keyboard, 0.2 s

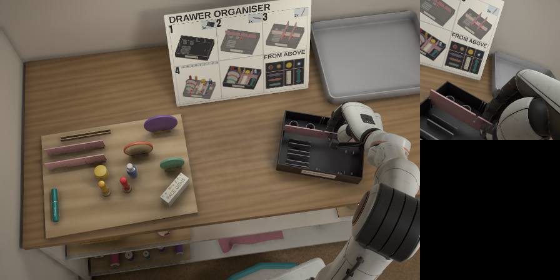R 349 1318 611, -23 97 9, 12 -6 99, 0, tips 22 58 175, 29 78 177, 6 77 175, -14 57 94, -31 56 85. Base. Camera 1391, 0 91 41, 100 1 0

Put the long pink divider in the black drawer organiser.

> f5
